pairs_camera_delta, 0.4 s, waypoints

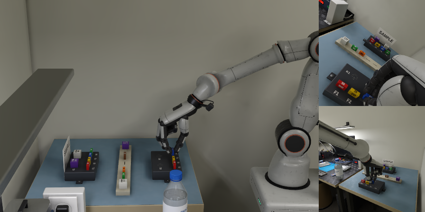R 50 166 1585, -3 95 31, -100 -2 -5, 4, tips 22 52 176, 33 77 178, 9 77 177, -15 61 79, -31 60 72. Camera 734, 1 -95 -31

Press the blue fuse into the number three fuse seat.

position x=+1 y=+3 z=+1 rotation rx=+0.2 ry=-0.4 rz=-0.3 grip=-4 thumb thumb_x=+2 thumb_y=+17 thumb_z=-5 index index_x=-2 index_y=-8 index_z=-3 middle middle_x=-1 middle_y=-7 middle_z=-3 ring ring_x=+0 ring_y=+0 ring_z=+0 little little_x=+1 little_y=-1 little_z=+1
